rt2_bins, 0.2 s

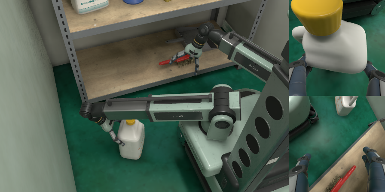R 465 131 326, 0 39 -92, 58 75 31, 126, tips 0 -75 146, 12 74 147, -12 74 147. L 268 538 177, -23 -58 -78, -93 37 0, 105, tips 0 63 146, 12 -60 150, -12 -58 147. Camera -479 667 1424, 59 -19 -78, -32 -95 -1

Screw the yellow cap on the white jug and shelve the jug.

0 125 148 115 146 144 102 0 128 128 128 128 128 128 128 128 128 139 113 128 127 128 153 73 128 130 128 128 127 128 128 128 128
